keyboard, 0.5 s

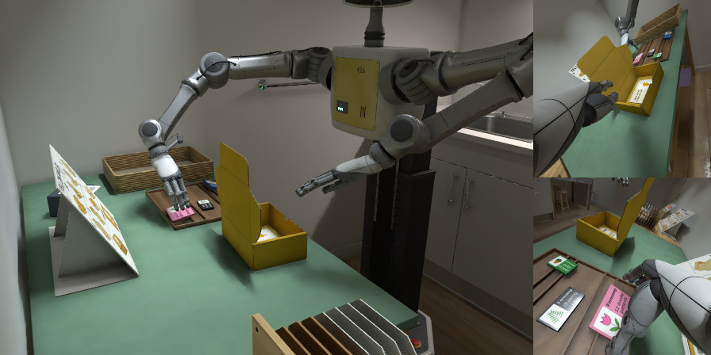R -285 531 1337, 16 98 9, 42 1 -91, 104, tips 8 -18 129, 25 118 133, 7 121 131, -11 122 127. L 189 418 997, -10 99 1, 96 10 -28, 40, tips 30 -104 101, 29 -155 105, 5 -166 110, -19 -156 105. Base. Camera 1396, 0 33 95, 100 0 0

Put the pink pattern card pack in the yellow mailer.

R> d1 f39 s1 e1 L> x1
